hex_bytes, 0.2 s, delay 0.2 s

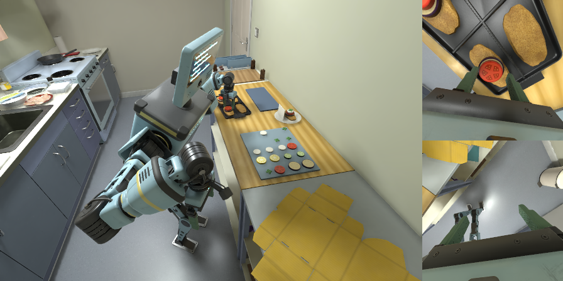R -56 567 376, 0 100 0, -36 0 -93, 110. L 87 768 1359, 0 100 0, 79 0 -61, 62. Base. Camera 823, -3 62 78, 100 6 0

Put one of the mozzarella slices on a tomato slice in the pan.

8008008008008008000007A0A3D7D6800800800703800800800
